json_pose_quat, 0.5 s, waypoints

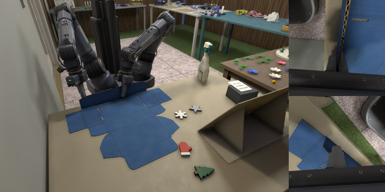R 301 -355 695, 19 4 -98, -67 74 -9, 0. L 346 -157 651, 6 -29 -96, 99 -11 10, 3. Base. Camera 1108 -508 1186, -70 45 -55, 56 83 -2
{"right": {"position": [0.301, -0.355, 0.695], "rotation": [0.095, -0.361, 0.927, -0.013], "gripper": 0.000}, "left": {"position": [0.346, -0.157, 0.651], "rotation": [0.130, 0.741, 0.655, -0.073], "gripper": 0.003}, "base": [0.000, 0.000, 0.000]}

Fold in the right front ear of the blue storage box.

{"right": {"position": [0.363, -0.332, 0.679], "rotation": [0.067, -0.209, 0.976, 0.007]}, "left": {"position": [0.346, -0.157, 0.649], "rotation": [0.127, 0.739, 0.657, -0.076], "gripper": 0.000}}
